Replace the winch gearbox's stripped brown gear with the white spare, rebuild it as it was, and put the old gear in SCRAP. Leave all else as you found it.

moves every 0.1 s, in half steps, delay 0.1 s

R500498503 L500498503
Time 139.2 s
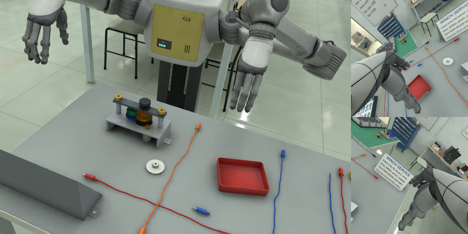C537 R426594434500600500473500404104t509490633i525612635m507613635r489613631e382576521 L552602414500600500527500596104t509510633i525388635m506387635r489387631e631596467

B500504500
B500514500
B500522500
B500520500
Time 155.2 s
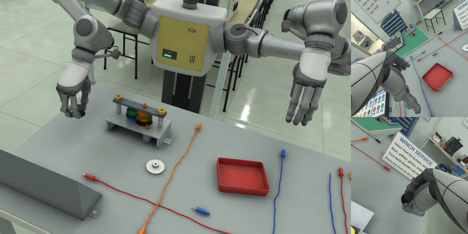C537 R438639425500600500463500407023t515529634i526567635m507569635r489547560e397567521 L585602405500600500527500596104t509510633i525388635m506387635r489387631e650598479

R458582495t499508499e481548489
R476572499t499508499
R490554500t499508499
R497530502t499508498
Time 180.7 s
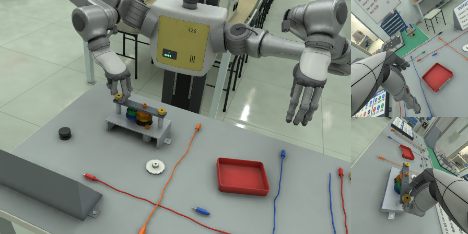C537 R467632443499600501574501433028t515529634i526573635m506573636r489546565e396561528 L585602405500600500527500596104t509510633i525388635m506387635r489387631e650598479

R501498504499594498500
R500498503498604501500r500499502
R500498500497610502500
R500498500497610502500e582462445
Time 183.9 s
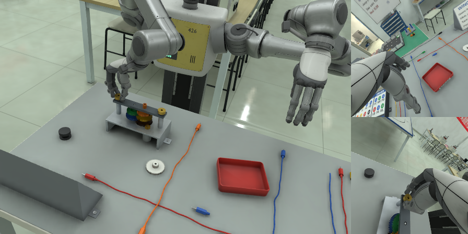C537 R467632443500600500420500560016t516534634i525567635m506566635r489544567e462543503 L585602405500600500527500596104t509510633i525388635m506387635r489387631e650598478

R497498502500386500500t501517495i499491497r500501497
R497496502499386498500t501518494r500501497e434468552
R497496502499384498500t501518495r500501497
R497498502499384498500t501518495
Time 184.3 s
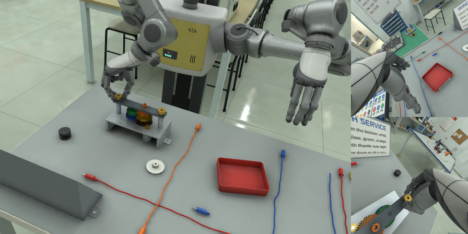C537 R467632443500600501402500482016t516534634i526567635m506565635r489544563e452535513 L585602405500600500527500596104t509510633i525388635m506387635r489387631e650598478

R497498502499384498500t501518494r500501498e383506549
R498498504498384497500t501518494
R498498504498386497500t501518494r500501499e350558540
R497498502500386497500t501517494r500501499
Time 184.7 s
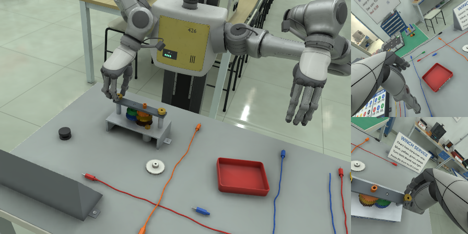C537 R467632444499600501448500415016t516534634i526567635m506566635r489545561e429535523 L585602405500600500527500596104t509510633i525388635m506387635r489387631e650598478

R496498501500392497500t500517495
R498498501498406497500t500517495e443530528
R498498501499418496500t500517495e471516515
R497498500500424497500t500517494e467532500
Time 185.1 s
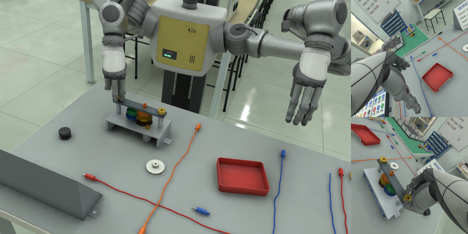C537 R467632444499600500521501402016t516534634i526567635m506566635r489546560e408545530 L585602405500600500527500596104t509510633i525388635m506387635r489387631e650598479

R499498498499424498500t500517494e444572484
R498498501500424500500t500518494e430606469
R498498501500416500500t500518495m500494498e437622456
R498498501502404499500t500518495
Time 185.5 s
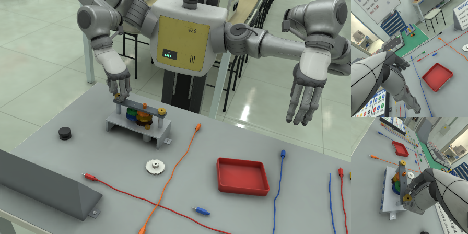C537 R467632443499600500569501428016t516534634i526566635m506565635r489546560e398557529 L585602405500600500527500596104t509510633i525388635m506387635r489387631e650598478

R498498501502392499500t500518495
R500498503503386498500t500518494
R500498503504384499500t500517494m500493497e547566404
R501498502503384500500t500517494
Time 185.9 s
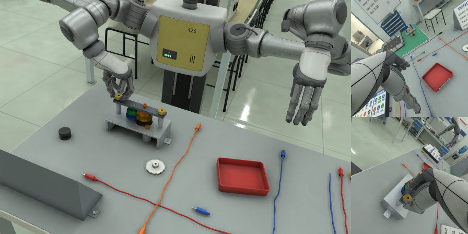C537 R467632443500600499600500493016t516534634i526567635m507566635r489546560e395578515 L585602405500600500527500596104t509510633i525388635m506387635r489387631e650598479

R501498502503400500500t500517495i498490497e568534418
R500498503503442500500t500517495
Rt500517495
Rt500517494
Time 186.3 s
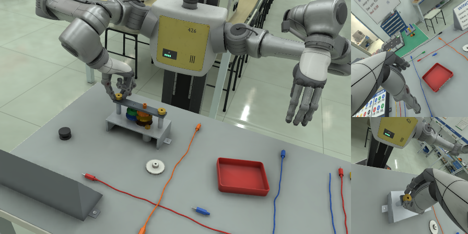C537 R467632443501600500583499555016t516534634i526567635m507566635r489546560e405585501 L585602404500600500527500596104t509510633i525388635m506387635r489387631e650598479

Rt500517494
Rt500511497i499495498m500496498
R500496503501502502500t500502500i500499500m500499500
R500496503500512500500t500499500i500501500m500501500
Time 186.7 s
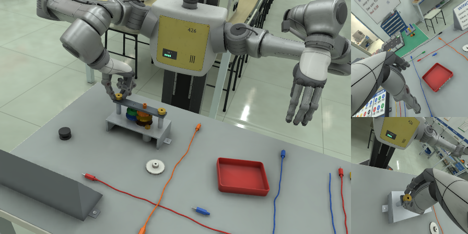C537 R467632443500600500583500556016t516534634i526567635m507566635r489546560e406585501 L585602405500600500527500596104t509510633i525388635m506387635r489387631e650598479

R498496504500532500500
R498496504498556501500t500500499i500501500m500501500e465484540
R498496504498582501500t500500499i500501500m500501500
R498498504500602500500t500497500i500504500m500504500e451458577
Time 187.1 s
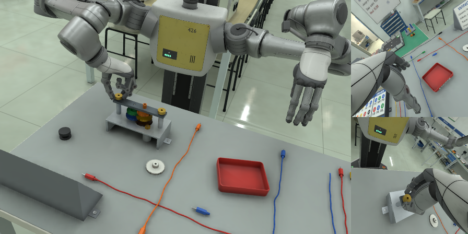C537 R467632443499600500593500537020t515531634i526568635m507567636r489546560e402583505 L585602405500600500527500596104t509510633i525388635m506387635r489387631e650598479

R497498505499610498500t499496500i500504500m500506499r500498504
R498498504497608500500t500497500r500497507
R500498503497602500500t500499500m500502500r500497507e495426565
R500498503497594500500r500499506
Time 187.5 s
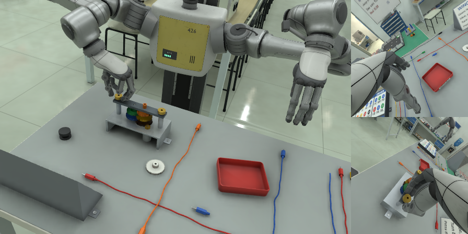C537 R467631443499600501593502464028t515528634i526572635m507573635r489544564e393572521 L585602405500600500527500596104t509510633i525388635m506387635r489387631e650598479

R501498504496588498500r500500505e532414541
R501498504496584498500
R502498506499584498500e524464504
R501500504500596500500
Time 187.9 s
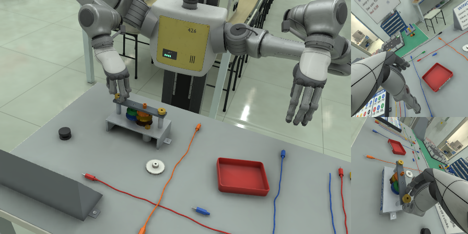C537 R467631443500600501552501415029t515528634i526573635m507573635r489543571e398556530 L585602405500600500527500596104t509510633i525388635m506387635r489387631e650598478

R498500501498606501500
R500498500497610502500
R501498502498610501500e587458446
R500498503500610503500
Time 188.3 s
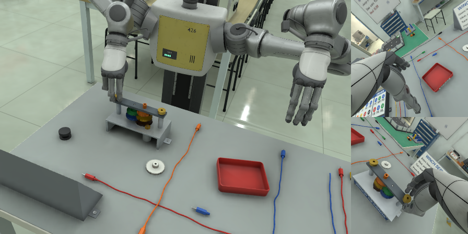C537 R467631444501600501483501402029t515528634i526573635m507573635r489543571e406551524 L585602405500600500527500596104t509510633i525388635m506387635r489387631e650598478

R498498501500610503500e615460442
R498498501501610504500
R500498503502610503500
R501498504501610502500e603500446
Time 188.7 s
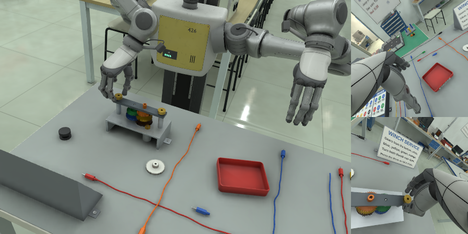C537 R467631443501600500418501443029t515528634i526573635m507573635r489543571e427543514 L585602405500600500527500596104t509510633i525388635m506387635r489387631e650598478

R500498503501612502500
R500500503502610503500
R501502504504610502500e588518456
R499502506503610500500e592514465
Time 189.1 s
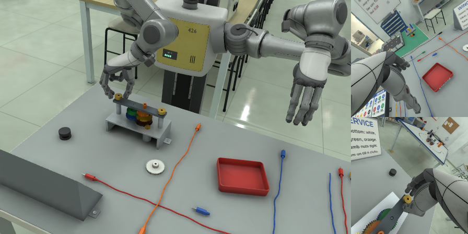C537 R467631443500600499402501518028t515528634i526573635m507573635r489543571e445544505 L585602405500600500527500596104t509510633i525388635m506387635r489387631e650598478

R501498504500598500500e604506476
R501498502500558500500e576506486
R503496500500520500500
hold
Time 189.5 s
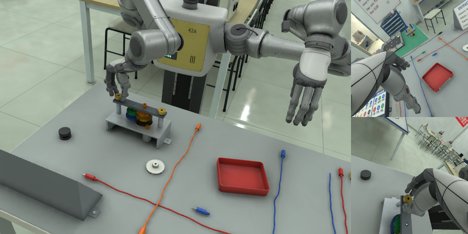C537 R467632443500600499433500574028t515528634i526573635m507573635r489543571e462545501 L585602405500600500527500596104t509510633i525388635m506387635r489387631e650598478

hold
hold
hold
hold
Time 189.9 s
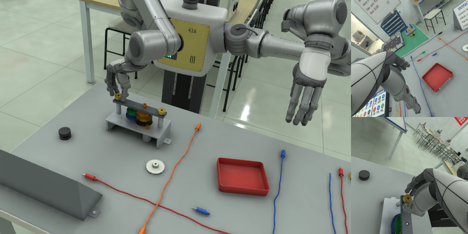C537 R467632443500600500433500574028t515528634i526573635m507573635r489543571e463545501 L585602405500600500527500596104t509510633i525388635m506387635r489387631e650598478

hold
Ri500499500m500499500
Rt501504500i500496500m500496500
Ri500495500m500495500
Rt501504500i500495500m500495500
Rt501504500i500495500m500495500
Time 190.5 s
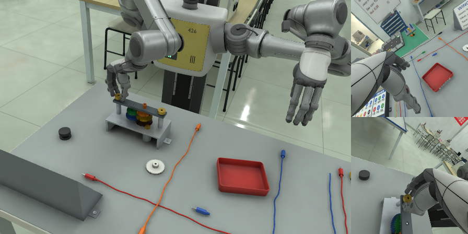C537 R467632443500600500433500574022t515531634i526569635m507570635r489543571e463545501 L585602405500600500527500596104t509510633i525388635m506387635r489387631e650598478

Ri499500500m500495500
Rt500501499i499498499m500499499
Rt500508498i499495498m500497498r500500498
R500500503t501512497i499492498m499495497r500500497
R500498503500468500500t501511497i499493498r500500497
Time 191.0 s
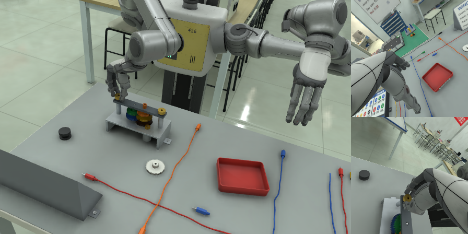C537 R467632443500600500433500574018t516533634i526567635m507567635r489543571e463545501 L585602405500600500527500596104t509510633i525388635m506387635r489387631e650598478

R500498503500422500500t501511497i499493498m500494498r500500497
R498498504500392500500t500511497i499493498m500494498r500500497e478458540
R498498504499386498500t500513497i499492498m500493498r500500497
R498498504499384498500t501515495m500492497r500500497
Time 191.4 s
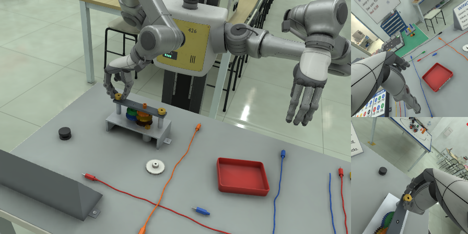C537 R467632443500600501404500527016t516534634i526566635m506566635r489543566e461540506 L585602405500600500527500596104t509510633i525388635m506387635r489387631e650598478

R498498504499384498500t501516495i498492498r500501497
R498498504500384500500t501515495r500501497e414482553
R500498503499386498500t501515495i498492497
R500498503499384498500t500515495r500501498
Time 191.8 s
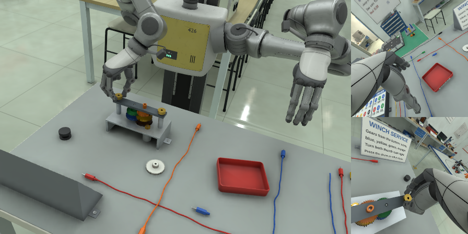C537 R467632443499600501415500447016t516534634i526566636m507566635r489544562e446533517 L585602405500600500527500596104t509510633i525388635m506387635r489387631e650598478

R498500504500384497500t500515495e356540540
R498498504500384497500t500515495r500502499
R498498504499386496500t500515495
R500498503498396497500t500515496
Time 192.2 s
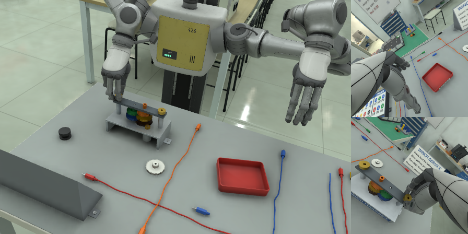C537 R467632444499600501472501404015t516535634i526566635m507566635r489546561e419539526 L585602405500600500527500596104t509510633i525388635m506387635r489387631e650598478

R498498501500412497500t500514496
R498498501500420497500t500515496
R498498501500424497500t500515495e459544497
R498498501499424498500t500515495e435584480
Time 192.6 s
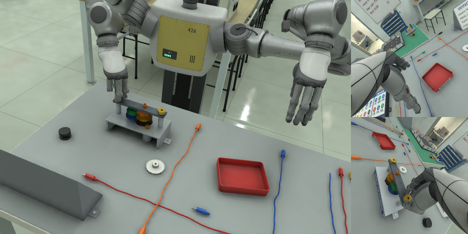C537 R467632444499600501545501411016t516534634i525566635m507566635r489547561e407545531 L585602405500600500527500596104t509510633i525388635m506387635r489387631e650598479

R498500501500422500500t500516495e430614463
R498500501500414500500t500516495i499493498e445624449
R500498503502400499500t500516495m500494497
R500498503502390499500t500516495
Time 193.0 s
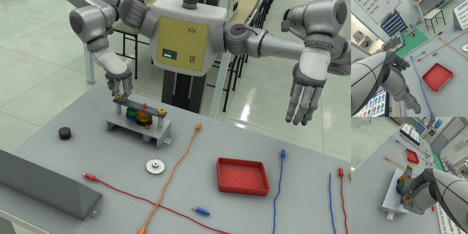C537 R467632443499600499587501451016t516534634i526566635m507566635r489547561e394565526 L585602405500600500527500596104t509510633i525388635m506387635r489387631e650598479

R500498503502384499500t499516495m500493497e530574410
R501498502503384500500t499516495
R501498502503384500500t499515495e571546403
R501498502503412500500t499515495
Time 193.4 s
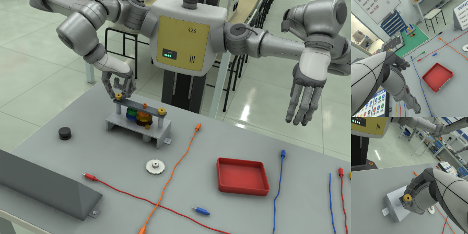C537 R467632443500600499596500529016t516534634i526566635m507566635r489547561e398581510 L585602405500600500527500596104t509510633i525388635m506387635r489387631e650598479

R500498503503456500500t499515495
Rt499516495
Rt499516495
R500498503t499515496
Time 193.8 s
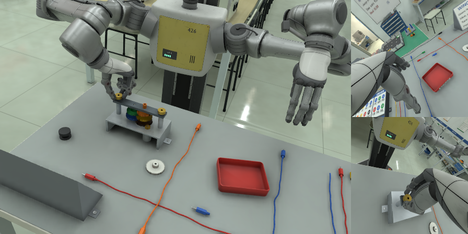C537 R467632443501600500583499556016t516534634i526566635m507566635r489547561e405585501 L585602405500600500527500596104t509510633i525388635m506387635r489387631e650598479

Rt499507498i499497499m500497499
R500496503501502502500t500500499i500501500m500501500
R500496503501516502500t500499500
R500496503498538501500i500501500m500501500
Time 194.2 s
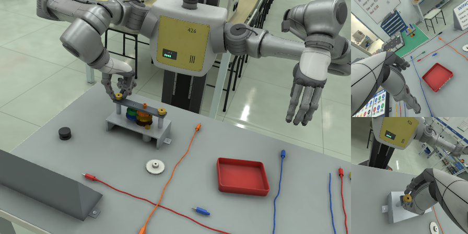C537 R467632443500600501584499554018t516532634i526567635m507567635r489547561e406585501 L585602405500600500527500596104t509510633i525388635m506387635r489387631e650598479

R498496504498566501500i500501500m500501500e460478547
R498498504500590500500t500499500i500501500m500502500
R498498504499604498500t500497500i500503500m500504500e453454579
R498498504497610500500t500497499i500503500
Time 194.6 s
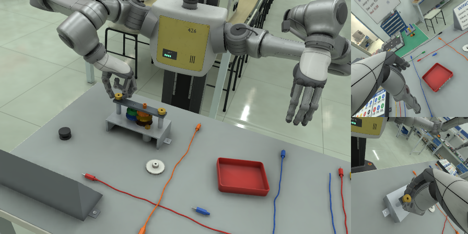C537 R467631443499600501600501506022t515530634i526568635m507568635r489547561e398581510 L585602405500600500527500596104t509510633i525388635m506387635r489387631e650598479

R498496504497608500500i500503500m500503500r500499502
R498498504499600498500t500501500i500502500m500502500r500498505e501424563
R500500503499592498500t500501501r500497507
R501498504497586500500r500498507e535418534
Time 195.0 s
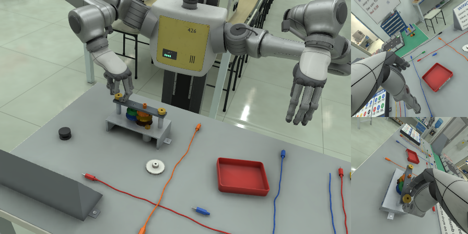C537 R467631443499600501577501437027t515529634i526572635m507572635r489545564e394567525 L585602405500600500527500596104t509510633i525388635m506387635r489387631e650598479

R502498506497584500500r500499505
R499498506498588501500r500500503e523472497
R500500503498600501500r500500502
R498500501498608501500
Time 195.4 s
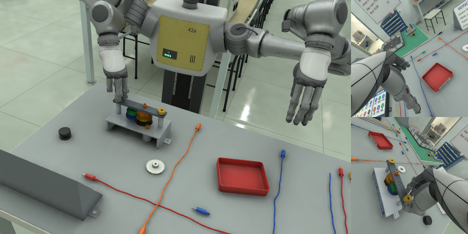C537 R467631444500600502525502403027t515529634i526572635m507572635r489543570e400554530 L585602405500600500527500596104t509510633i525388635m506387635r489387631e650598478

R500498500497610502500e575462450
R500498500497610502500
R500498500500610503500e609456441
R498498501501612502500
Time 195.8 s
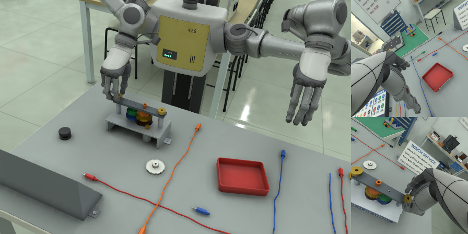C537 R467631444501600500458501409027t515529634i526572635m507572635r489543571e412548521 L585602405500600500527500596104t509510633i525388635m506387635r489387631e650598478

R498498504501612504500
R498498504501610504500e612490445
R500498503502610503500
R500498503501612502500
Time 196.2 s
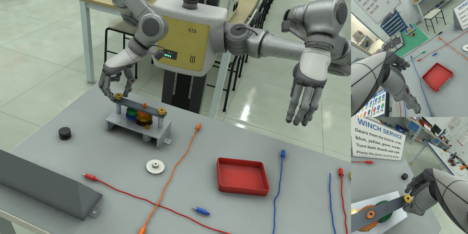C537 R467631443501600499403501476027t515529634i526572635m507572635r489543571e434543511 L585602405500600500527500596104t509510633i525388635m506387635r489387631e650598478

R501500504504610502500t500499500e587516452
R500500503504610502500e587516459
R501500504503610500500e602514468
R501500504501588502500e599510480
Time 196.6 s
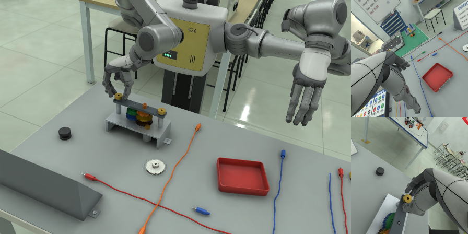C537 R467632443500600500415500553028t515528634i526572635m507572635r489543571e451544502 L585602405500600500527500596104t509510633i525388635m506387635r489387631e650598478

R501496502500544500500
R500496503500512500500e525504493
hold
hold
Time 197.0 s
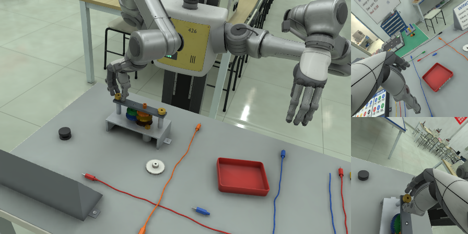C537 R467632444500600500434500575028t515528634i526572635m507572635r489543571e463545501 L585602405500600500527500596104t509510633i525388635m506387635r489387631e650598478

hold
Rt501504500i499496500m500497500
Rt501506500i499495500m500495500
Ri500495500
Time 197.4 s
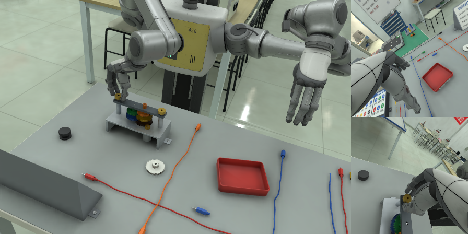C537 R467632443500600500434500575024t515530634i526570636m507571635r489543571e464545501 L585602405500600500527500596104t509510633i525388635m506387635r489387631e650598478

Rt501505500i500495500m500495500
Rt500500499i500499500m500495500
Rt500504499i499498499m500499499
Rt501511497i499495498m500497498r500500498
Rt501515496i499493498m499496497r500500497
R498498501500476500500t501514496r500500497
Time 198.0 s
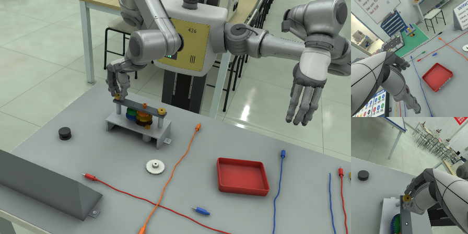C537 R467632444500600500434500575018t516533634i525567635m507567635r489543571e464545501 L585602405500600500527500596104t509510633i525388635m506387635r489387631e650598478

R498498501500432500500t501513496m500495498r500500497
R498498504500400500500t501512497i499493498r500500497
R498498504500388500500t501514496i499493498m500494498r500500497e468458546
R498498504499386498500t501516495i499492497m500493497r500500497
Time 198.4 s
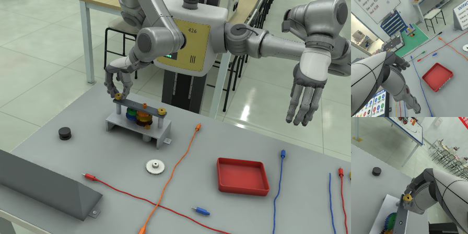C537 R467632443500600501409500543016t516534634i526567636m507567635r489543567e462540505 L585602405500600500527500596104t509510633i525388635m506387635r489387631e650598478

R500498503499386498500t501517494m500493497r500501497
R498498501499386498500t501517494r500501497e420476551
R498496501499386498500t501516495
R500496503499388498500t501517495r500501498
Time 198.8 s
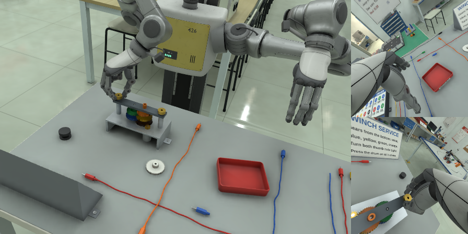C537 R467632444500600501407500463016t516534634i526566635m507567635r489544563e449533516 L585602405500600500527500596104t509510633i525388635m506387635r489387631e650598478

R500498503499388498500t501517495i498492498e359536541
R500498503498386497500t501516495r500501499
R498496501499386496500t501516495r499502499
R500498503500394497500t501516495
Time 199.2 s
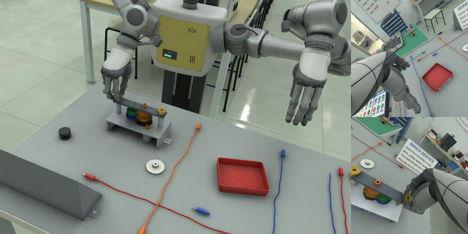C537 R467632444499600501464500407016t516535634i526566635m507567635r489545561e422538525 L585602405500600500527500596104t509510633i525388635m506387635r489387631e650598478

R500498503499406498500t501516495e441532526
R500498503499414498500t501516495
R500496500499418498500t500516495e466530502
R500498500499422498500t500516495e442570482
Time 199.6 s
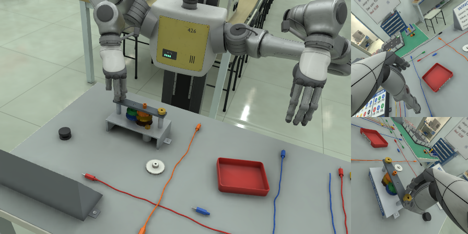C537 R467632444499600501533501406016t516535634i526566635m507567635r488547560e408545532 L585602405500600500527500596104t509510633i525388635m506387635r489387631e650598478

R500500500500424500500t501516495e428606468
R498500501503416500500t501517495e434628453
R500498503502404499500t501517495
R500498503502394499500t501517495
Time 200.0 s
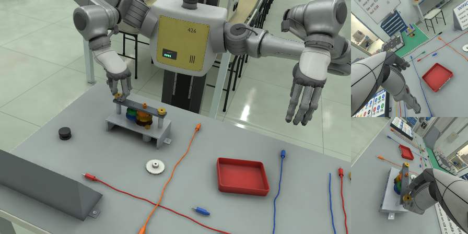C537 R467631443499600500579501438016t516534634i526566635m507566634r488547560e395563526 L585602405500600500527500596104t509510633i525388635m506387635r489387631e650598478

R501498504502388499500t500517495
R502498503503386500500t500517495e545564406
R501498502503386500500t500517495
R501496504503412500500t500517495e558530426
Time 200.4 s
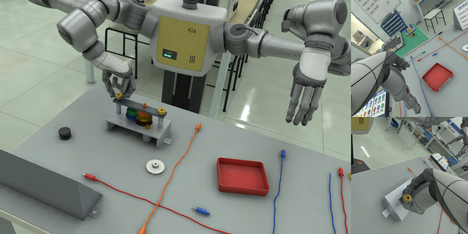C537 R467631443500600499599500511016t516534634i526566635m507567634r488547560e397580511 L585602405500600500527500596104t509510633i525388635m506387635r489387631e650598479

R501496504503456500500t500517495
Rt500517495
Rt500517495
Rt500516495
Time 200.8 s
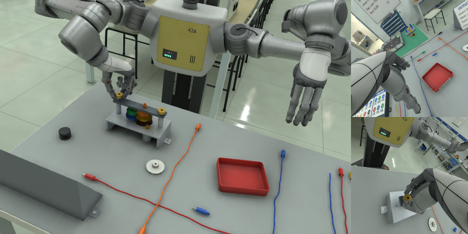C537 R467631443501600499587499549016t516534634i526566635m507567634r488547560e404584503 L585602405500600500527500596104t509510633i525388635m506387635r489387631e650598479

R498498501501500502500t500516495
Rt500517495
R498498504t500517495
R498498504500526500500t500514496i498493498m500495499
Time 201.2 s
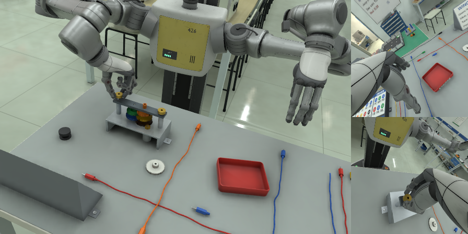C537 R467631443500600500587500549016t516534634i526566635m507567634r488547560e404583502 L585602405500600500527500596104t509510633i525388635m506387635r489387631e650598479

R498496504500566500500t499512496m500496499e462480545
R498494504500594500500t499511497i499494498
R498492504498604501500t499510497i499494498e455452579
R498494504497606500500t499509497e468440579
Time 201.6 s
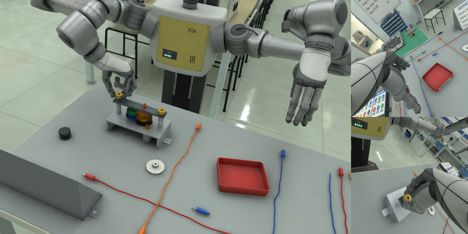C537 R467630443499600501599501512016t516534634i526566636m507567635r488547560e398580511 L585602405500600500527500596104t509510633i525388635m506387635r489387631e650598479

R500494503497606500500t499509497i499495498m500496498
R500486503498580497500t499509498
R500478503498544497500t499509498m500497499
R493480495499522498500t499509498e507476512
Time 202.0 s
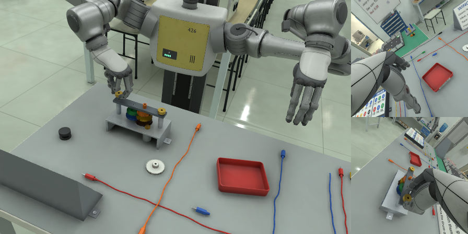C537 R467630443499600501586502450017t516534634i526566635m507567635r488547560e394567525 L585602405500600500527500596104t509510633i525388635m506387635r489387631e650598479

R488486484499522498500t499509498i499496499
R482494474497528500500t499509498
R476504463498534501500t499508498
R471512454498536501500t499508498
